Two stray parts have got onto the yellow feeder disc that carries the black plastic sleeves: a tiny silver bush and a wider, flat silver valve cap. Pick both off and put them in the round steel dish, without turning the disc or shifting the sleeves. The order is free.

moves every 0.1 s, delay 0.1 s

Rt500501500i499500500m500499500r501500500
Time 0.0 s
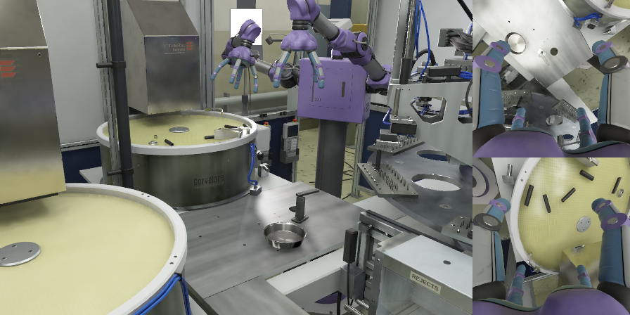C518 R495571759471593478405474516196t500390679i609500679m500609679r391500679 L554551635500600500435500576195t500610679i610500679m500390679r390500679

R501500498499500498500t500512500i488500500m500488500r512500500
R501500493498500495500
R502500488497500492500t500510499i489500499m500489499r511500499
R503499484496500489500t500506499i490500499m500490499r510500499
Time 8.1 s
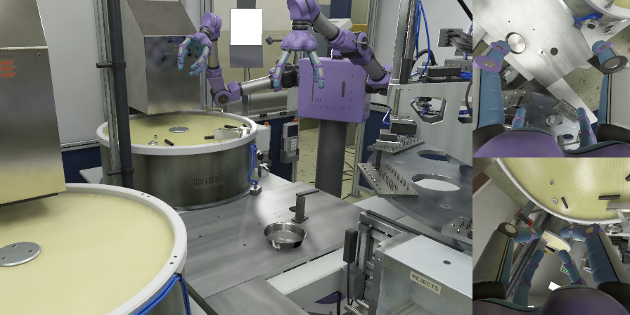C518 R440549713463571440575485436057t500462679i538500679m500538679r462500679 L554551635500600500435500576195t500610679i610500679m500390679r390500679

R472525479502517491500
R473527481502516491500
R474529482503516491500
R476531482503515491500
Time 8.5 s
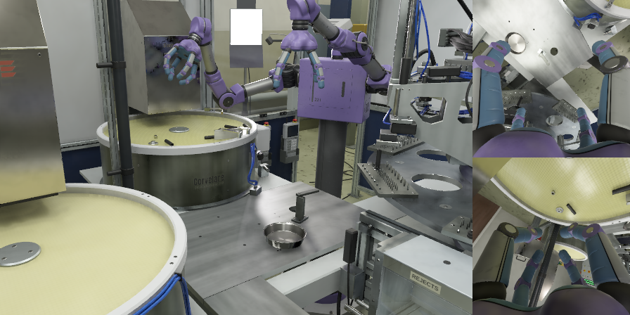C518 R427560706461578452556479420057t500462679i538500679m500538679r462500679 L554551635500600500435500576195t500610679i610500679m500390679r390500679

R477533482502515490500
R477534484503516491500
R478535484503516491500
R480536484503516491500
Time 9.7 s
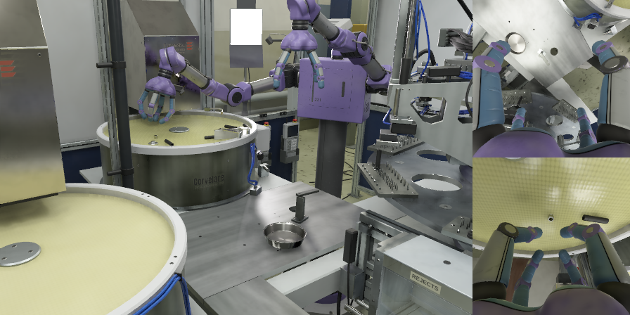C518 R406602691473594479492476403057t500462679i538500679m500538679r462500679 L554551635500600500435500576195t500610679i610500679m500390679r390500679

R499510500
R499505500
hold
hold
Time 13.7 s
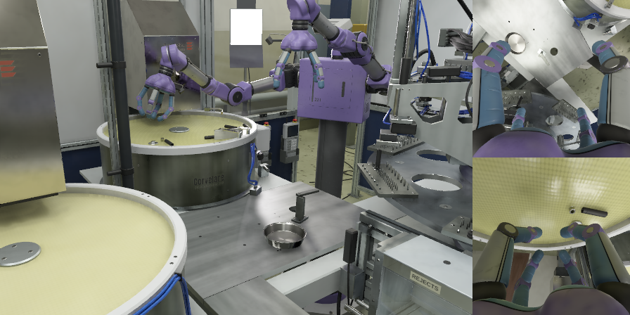C518 R406593687466590473504473404058t500461679i538500679m500539679r462500679 L554551635500600500435500576195t500610679i610500679m500390679r390500679

R513494483500483507500
R514501484502482504500
R514508487502482499500
R512512490502482495500
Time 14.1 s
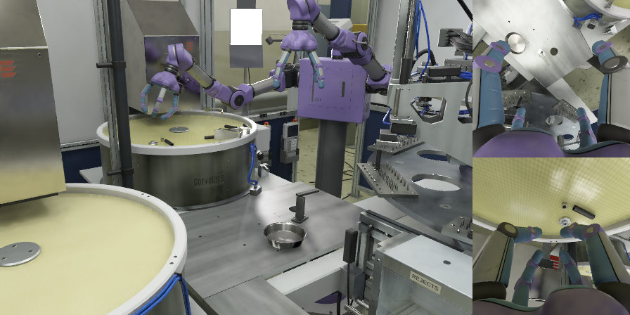C518 R412593680469589466529475408058t500461679i538500679m500539679r462500679 L554551635500600500435500576195t500610679i610500679m500390679r390500679

R509514494501485493500
R507515497500488493500
R504518499499491494500
R502519500499494496500
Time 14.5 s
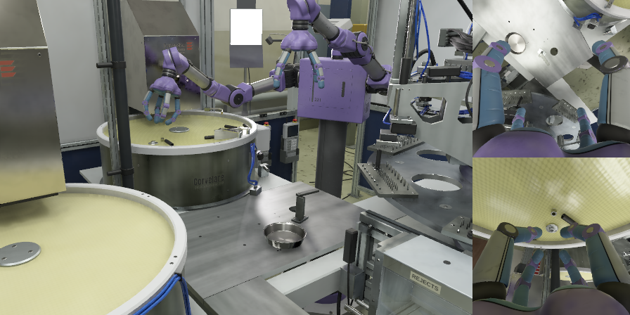C518 R416600678484591462544472414058t500461679i538500679m500539679r462500679 L554551635500600500435500576195t500610679i610500679m500390679r390500679

R501516500
R501510500500499499500
R500505500
hold
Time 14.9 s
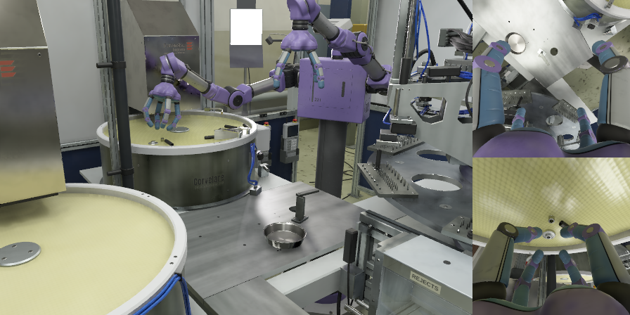C518 R416605678487591462546471416058t500461679i538500679m500539679r462500679 L554551635500600500435500576195t500610679i610500679m500390679r390500679

R500500500
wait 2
R500506500t500505500i495500500m500495500r505500500
R500512500
R500517499t500505500i495500500m500495500r506500500
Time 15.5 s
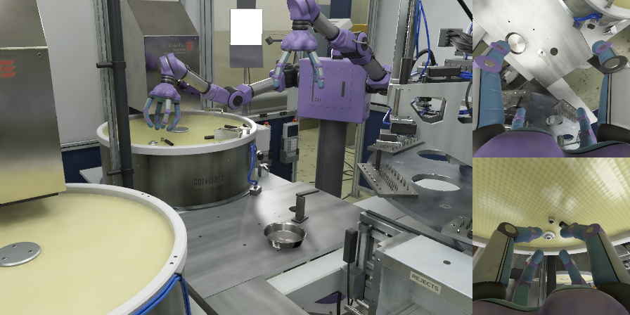C518 R416606678487591462545471416053t500464679i536500679m500537679r464500679 L554551635500600500435500576195t500610679i610500679m500390679r390500679

R500518499t500502500i499500500m500498500r501500500
R500517500t500503499i495500498m500495498r505500498
R500516500t500502500i497500500m500497500r502500500
R500513500t500502499i496500498m500496498r505500498
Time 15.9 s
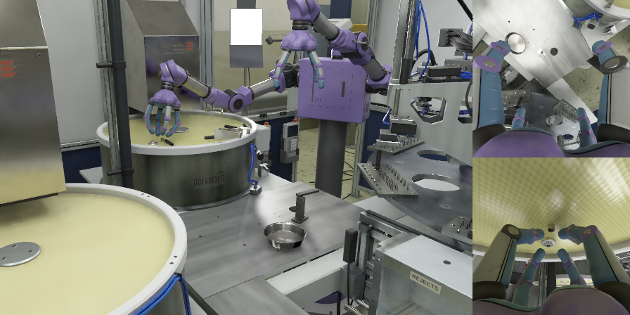C518 R416614678487591462545471416044t500468678i532500678m500532678r468500678 L554551635500600500435500576195t500610679i610500679m500390679r390500679

R501509500t500503499i496500499m500496499r505500499
R500505500t500501500i499500500m500499500r502500500
R500503500t500502499i496500499m500497499r503500499
Rt500502500m500497499r502500499
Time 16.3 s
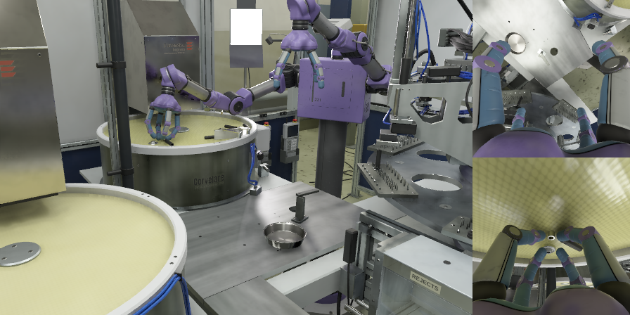C518 R416617678486591462545471416038t500471678i529500678m500529677r472500678 L554551635500600500435500576195t500610679i610500679m500390679r390500679

Rt500498501i502500501m500502501r497500501
Rt500497503i504500502
Rt500495503
hold
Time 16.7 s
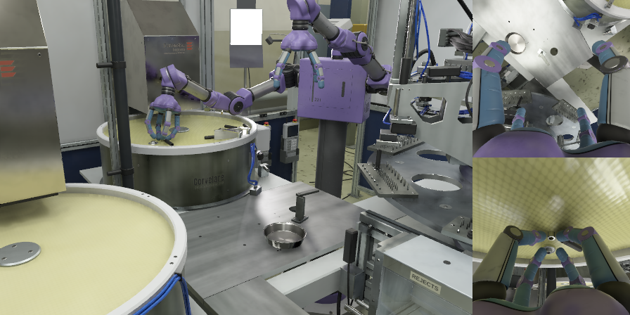C518 R417617678486591462546471416038t500472678i529500678m500530678r471500678 L554551635500600500435500576195t500610679i610500679m500390679r390500679

Rt500503501i496500500m500496501r504500500
hold
Rt500504500i495500500r505500500
Rt500505500i495500500m500494500r505500500
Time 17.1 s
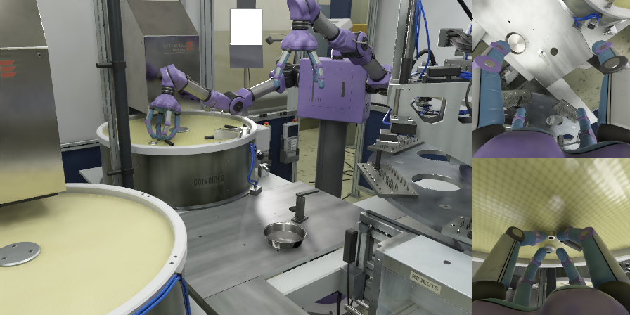C518 R417617678486591462545472416033t500475679i527500679m500527679r473500679 L554551635500600500435500576195t500610679i610500679m500390679r390500679

Rt500504500i495500500m500494499r505500500
Rt500504500i495500500m500494499r505500500
Rt500498500i500499500m500494500r505500500
Rr505500500
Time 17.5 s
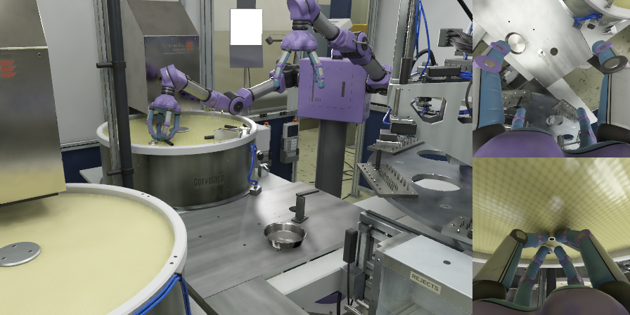C518 R417617678486591462545471416023t500479679i523501680m500521679r478500679 L554551635500600500435500576195t500610679i610500679m500390679r390500679

Ri501499499m500495500r505500500
Rm500494500r505500500
Rm500494500r505500500
Rm500494500r506500500
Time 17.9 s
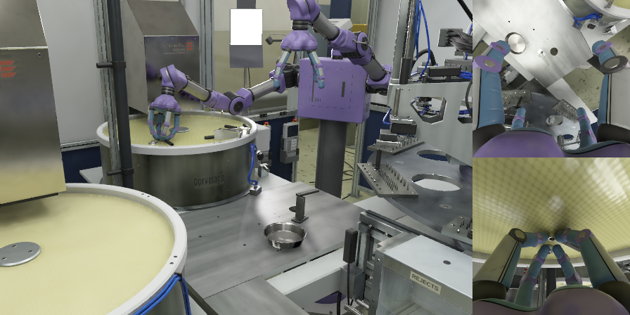C518 R417617678487591462545471416019t500477678i524501679m500515679r484500679 L554551635500600500435500576195t500610679i610500679m500390679r390500679

Rm500494499r506500499
Rm500494499r506500499
Rm500494499r506500499
Rt500500501i499499500m499497499r502501499
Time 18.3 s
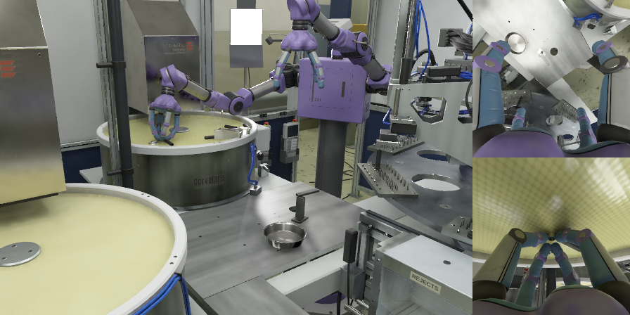C518 R417617678486591462545471416013t500477678i524501679m501510680r489499680 L554551635500600500435500576195t500610679i610500679m500390679r390500679

Rt500503499i494499498m499494496r506501496
Rt500504498i492499496m498492494r508502494
R500499500t500505498i492499496m498491495r509502495
R500496500t500504498i495499498m497494497r506503497
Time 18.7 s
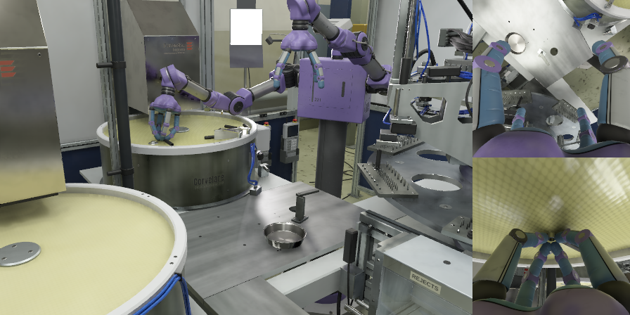C518 R417617678487591462545471416009t500479678i522502678m503507678r492497678 L554551635500600500435500576195t500610679i610500679m500390679r390500679

R500491500t500502500i498497500m497496499r503503499
R500487500
R500484501m497496498
R501481502t500502499
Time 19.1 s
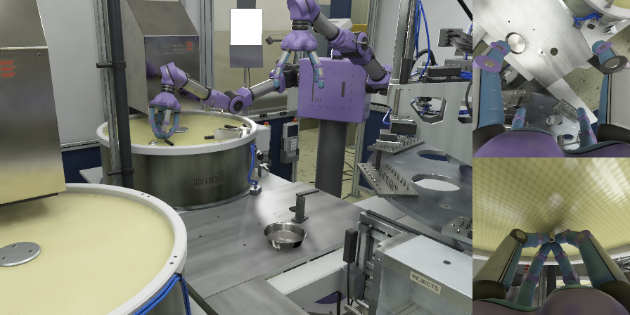C518 R416613678486591462545471416009t500479679i522502679m503507679r491497678 L554551635500600500435500576195t500610679i610500679m500390679r390500679

R501480503
R501482503
R501488502
R500494501
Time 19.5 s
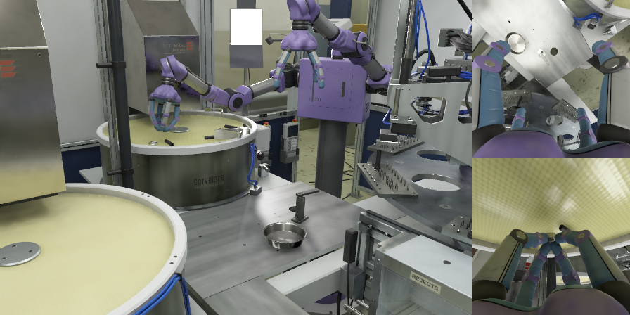C518 R417606679486591461545471416009t500479679i522501679m503507678r491497678 L554551635500600500435500576195t500610679i610500679m500390679r390500679

hold
hold
hold
R503492497
R506484492500499501500
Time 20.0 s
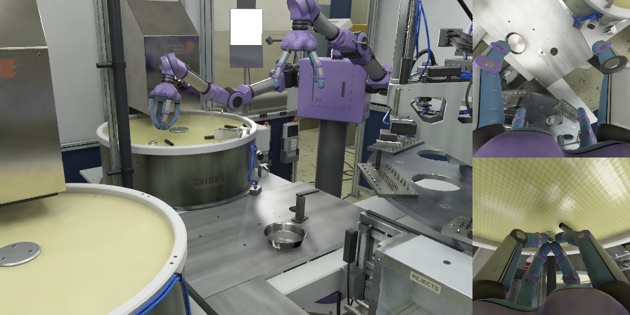C518 R417605679487591462545471416009t500479679i522501679m503507678r491497678 L554551635500600500435500576195t500610679i610500679m500390679r390500679

R514481481501498503500
R521484472501497505500
R528488464501496506500
R532490459500496507500
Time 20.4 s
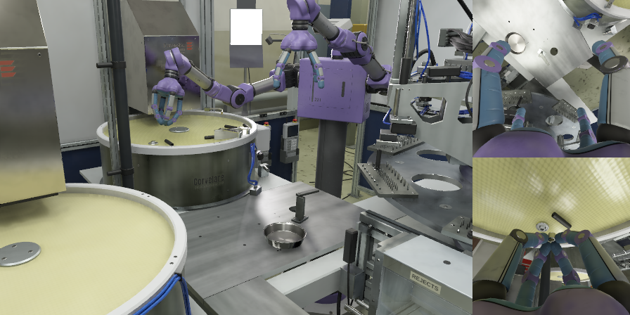C518 R424598670483591462550474417009t500479679i522501679m503507678r491497678 L554551635500600500435500576195t500610679i610500679m500390679r390500679

R536493456499496506500
R537496456499496505500
R537498458499495504500
R538501458499495503500
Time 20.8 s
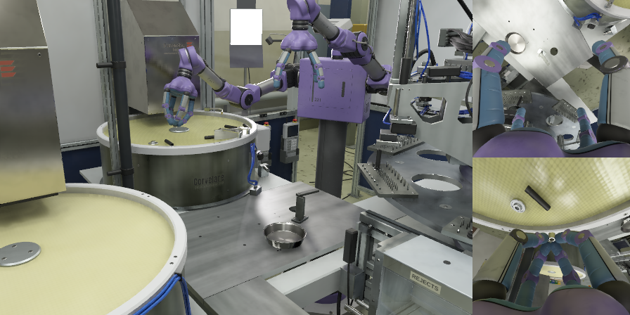C518 R438595652479589460557478421009t500479678i522501679m503507678r491497678 L554551635500600500435500576195t500610679i610500679m500390679r390500679

R538505459499495502500
R539508460498495502500
R539512462498495502500
R539515462498495501500
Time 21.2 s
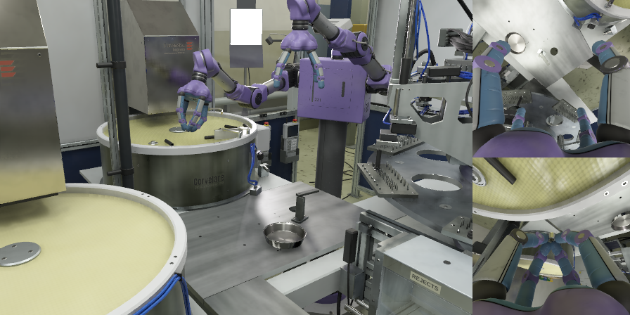C518 R455597635479588457563479425009t500479678i522501679m503507678r491497678 L554551635500600500435500576195t500610679i610500679m500390679r390500679

R539519464498494501500
R539521465498494500500t500503498i498496499
R538523467498494499500
R538524468497493499500i497497498r505503497
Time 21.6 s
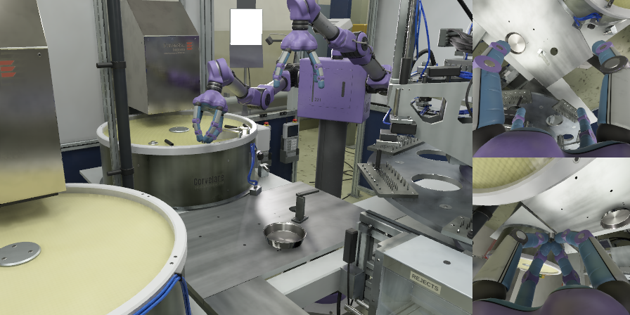C518 R471605619482587454569478431009t500479678i523501679m503507678r491497678 L554551635500600500435500576195t500610679i610500679m500390679r390500679

R538526469496493499500i495497498m497495497r506503497
R539527470495493498500t500504498i494497497m497494496
R539527471494492497500i493497497m497493496r507503496
R539527472494492496500
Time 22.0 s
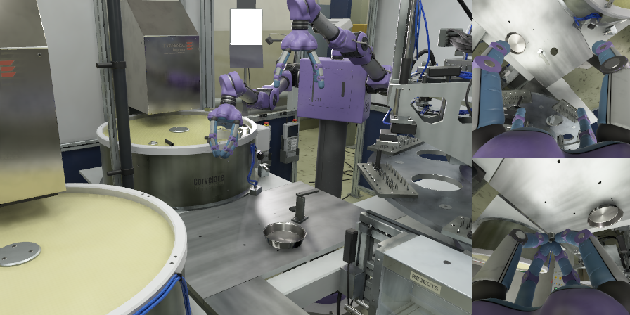C518 R488616606489585448575473440008t500479678i522501678m503507678r492497678 L554551635500600500435500576195t500610679i610500679m500390679r390500679

R540527472493492496500
R541526472492492496500
R542526474491492496500
R543524475490492495500
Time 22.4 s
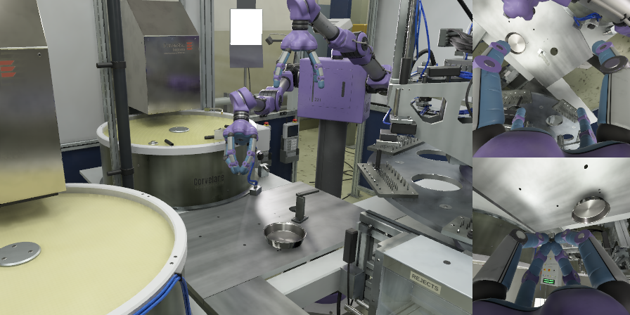C518 R506627594500579439580463452008t500479678i522501678m503506678r492496678 L554551635500600500435500576195t500610679i610500679m500390679r390500679

R544524476489492495500
R544524477488492495500
R545525479486493495500
R544526482484494495500
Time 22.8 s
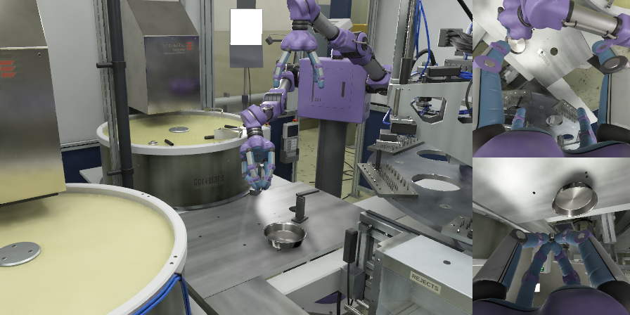C518 R525637583513569429582452469008t500479678i522501678m503506678r492496678 L554551635500600500435500576195t500610679i610500679m500390679r390500679

R540526486485495495500
R531525490487496496500
R520523494490498498500
R511522498494500499500
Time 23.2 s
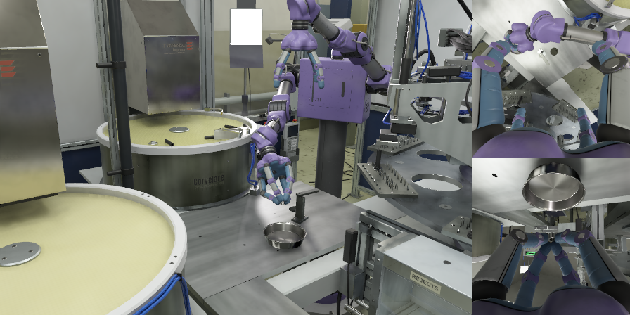C518 R541647578522553418580443484008t500479678i522501678m503506678r492496678 L554551635500600500435500576195t500610679i610500679m500390679r390500679

R504516499497500499500i496496498m497495497r505504497
R501511500t500502499i498497499m497497498r503504498
R499504500r503504499
Ri497497499
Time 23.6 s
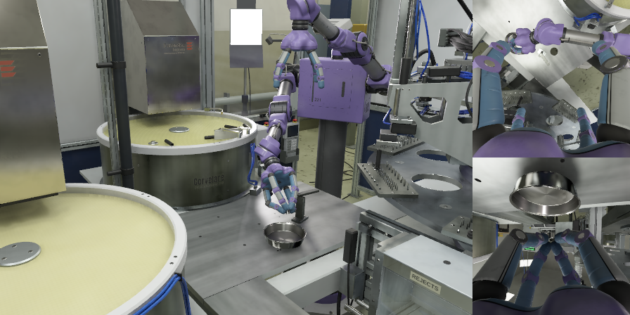C518 R543653577522550416580441487008t500479678i523501679m503507678r492497678 L554551635500600500435500576195t500610679i610500679m500390679r390500679

hold
hold
R501511504502501499500
R503521508505501498500
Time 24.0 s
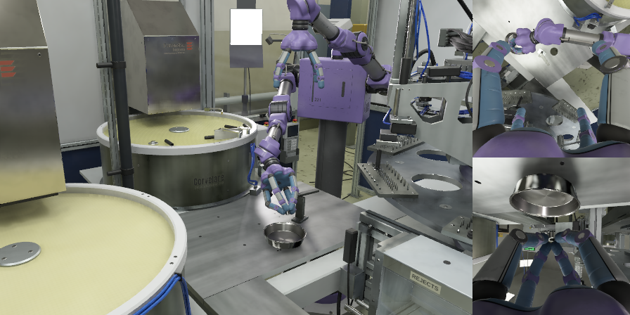C518 R543653577522550416580441486009t500479678i523501679m503508678r492497678 L554551635500600500435500576195t500610679i610500679m500390679r390500679

R505524510505501498500
R504518507503500499500
R504515506
R502509504501500500500
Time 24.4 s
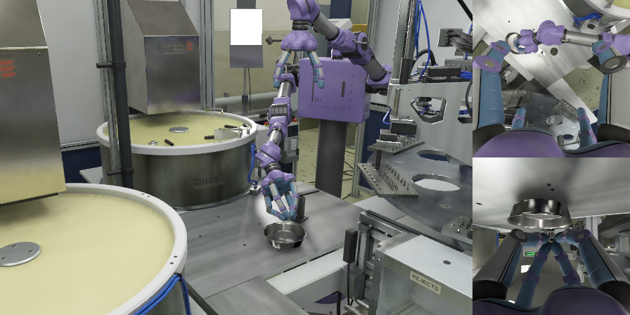C518 R544662581523554419578440482009t500479678i523501679m503508678r492497678 L554551635500600500435500576195t500610679i610500679m500390679r390500679

R502508503
R500503501
hold
hold
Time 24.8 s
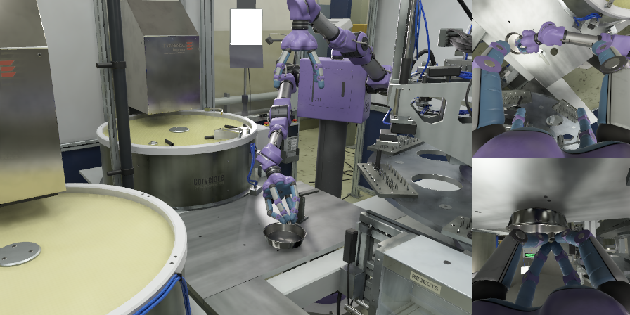C518 R545665582523555419578441482009t500479678i523501679m503508678r492497678 L554551635500600500435500576195t500610679i610500679m500390679r390500679

hold
hold
Rt500501500i498499499m498498499r502501499
R500499500t500500499i499500500m500499500r501500500
Rt500498500i502500500m500502500r498500500
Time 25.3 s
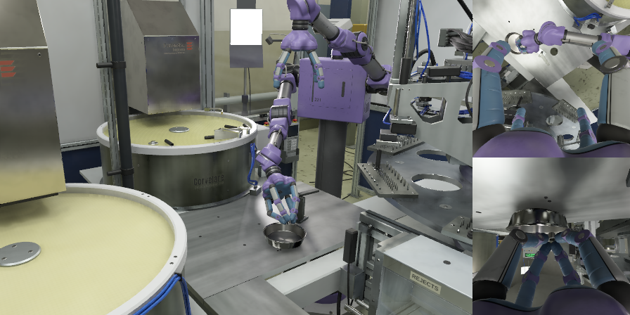C518 R545665582523555419578441482009t500479678i523501679m504508678r491497678 L554551635500600500435500576195t500610679i610500679m500390679r390500679

R501498500500500499500t500496500i505500500m500504500r496500500
R501492499t500489501i511499500m499516500r484501500
R500483498t500485501i515499500m497525502r476502501
R496473499502500501500t500491501i508499500m497521501r479503501
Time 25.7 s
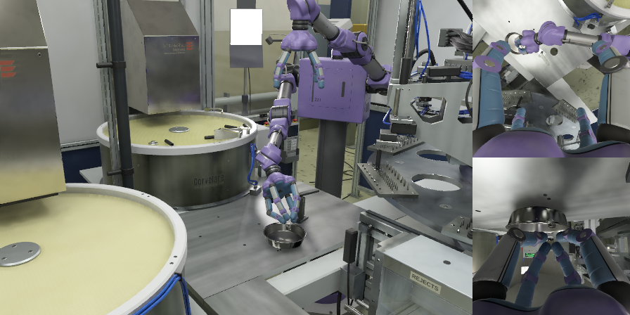C518 R545663582523554419578440482025t500471678i530501679m503516678r484497678 L554551635500600500435500576195t500610679i610500679m500390679r390500679

R490466501504500501500t500498500i502499500
R478461504506502502500
R467462507509504503500m499502500
R460466510511506504500i499500500
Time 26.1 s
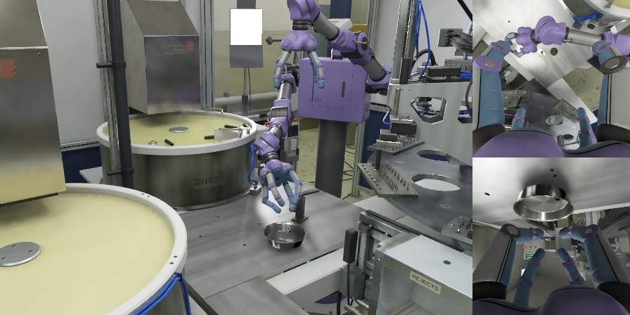C518 R539648583520560423579443476047t500466679i535500679m501533679r467500679 L554551635500600500435500576195t500610679i610500679m500390679r390500679

R456471511512507505500
R455475513511507505500
R454475515511507505500
R455476517510508504500
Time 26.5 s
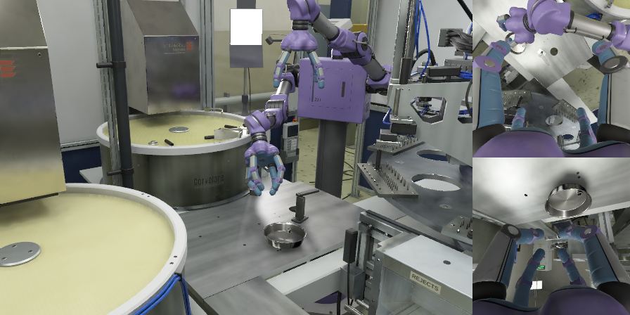C518 R520637588509572432579453460048t500466679i534500679m500533679r466500679 L554551635500600500435500576195t500610679i610500679m500390679r390500679

R456474517509508504500
R457476518508508504500
R456474519508507505500
R457475520507507505500
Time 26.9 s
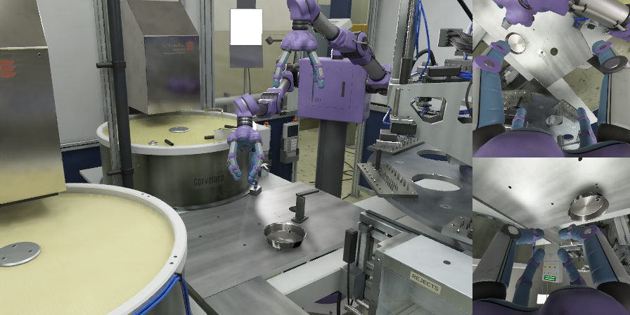C518 R501627596497580441576463446048t500466679i534500679m500533679r466500679 L554551635500600500435500576195t500610679i610500679m500390679r390500679

R458474520506508504500
R459475521505508503500
R458474521504507503500
R458475522504506502500
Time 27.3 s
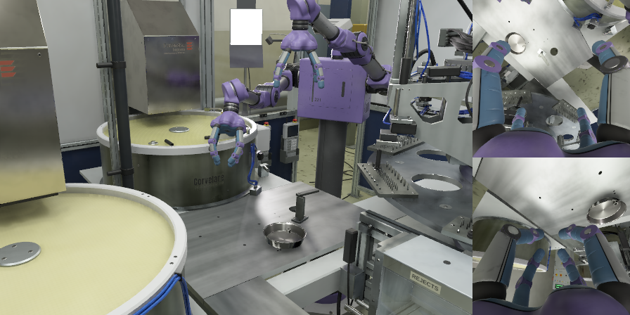C518 R482616605486584448571472436048t500466679i534500679m500533679r466500679 L554551635500600500435500576195t500610679i610500679m500390679r390500679

R458476523503506502500
R459476523502506501500
R458477524501506500500
R458478525501506500500
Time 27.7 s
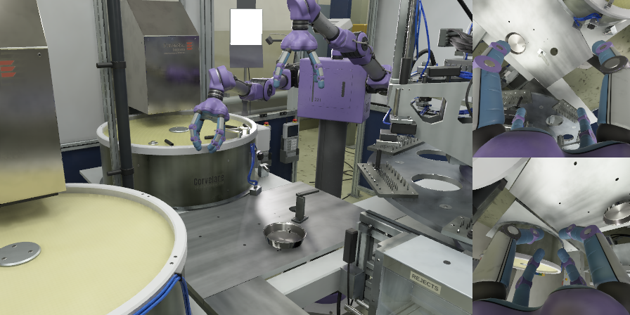C518 R465606615480586452566476429048t500466679i534500679m500533679r466500679 L554551635500600500435500576195t500610679i610500679m500390679r390500679

R458480527501506500500
R458482527500505499500
R457485529499505499500
R457489531499504499500
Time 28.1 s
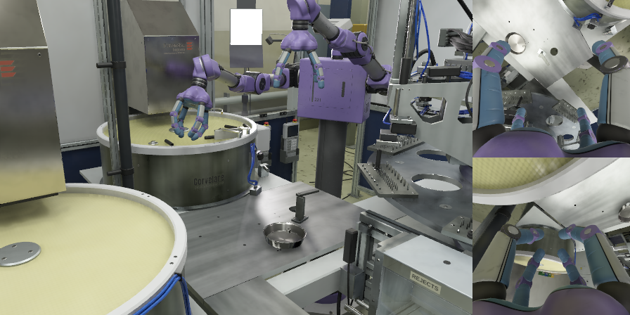C518 R446598626478586454560475424048t500466679i534500679m500533679r466500679 L554551635500600500435500576195t500610679i610500679m500390679r390500679

R457492531499504498500
R457495532498504497500
R458498534497504497500
R458502534497504497500
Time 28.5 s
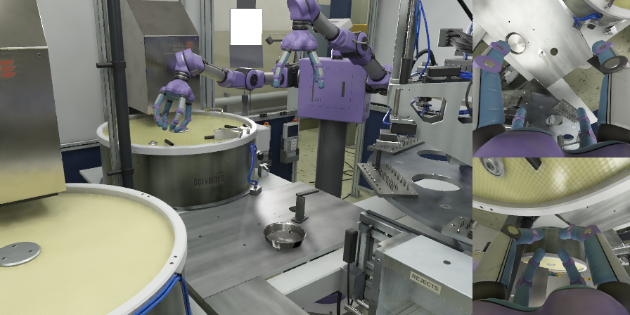C518 R428594640478586454554471421048t500466679i534500679m500533679r466500679 L554551635500600500435500576195t500610679i610500679m500390679r390500679

R459506533496504497500
R464508530495504496500
R470512525496503497500
R479514518497502498500
